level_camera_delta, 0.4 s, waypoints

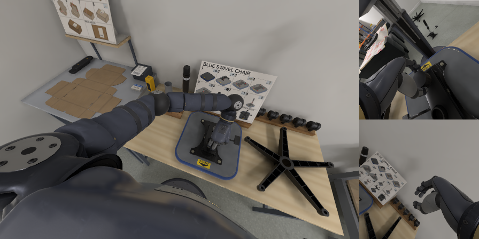R 523 195 221, 1 94 34, 2 -34 94, 17, tips 15 31 124, 23 62 125, 6 63 125, -10 40 66, -21 39 60. L 168 571 239, 1 100 -1, 42 0 91, 45, tips 16 -15 124, 24 -74 125, 6 -75 125, -11 -43 56, -22 -41 51. Base. Head 21 57. Camera 728, 0 84 55, 100 0 0

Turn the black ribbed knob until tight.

R501500499500500500501t500500500i500500500m500500500r500500500l500500500 L501499499501517500485t497479496i499509498m500509498r500500500l500500500 B500500500 E499500
